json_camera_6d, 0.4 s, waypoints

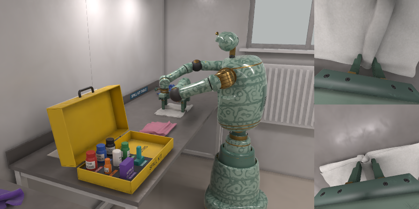R 58 22 2138, 0 96 29, 46 -26 85, 30. L 202 43 2069, 1 96 29, 44 -26 86, 30. Base. Camera 667, -1 -96 -30
{"right": {"position": [0.058, 0.022, 2.138], "rotation": [-0.889, -0.132, 0.438, 0.457, -0.262, 0.850], "gripper": 0.030}, "left": {"position": [0.202, 0.043, 2.069], "rotation": [-0.897, -0.123, 0.424, 0.441, -0.263, 0.858], "gripper": 0.030}, "base": [0.000, 0.000, 0.000]}

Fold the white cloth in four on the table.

{"right": {"position": [0.056, 0.025, 2.140], "rotation": [-0.889, -0.131, 0.438, 0.457, -0.262, 0.850], "gripper": 0.025}, "left": {"position": [0.200, 0.046, 2.070], "rotation": [-0.898, -0.123, 0.424, 0.441, -0.261, 0.859], "gripper": 0.025}, "base": [0.000, 0.000, 0.000]}
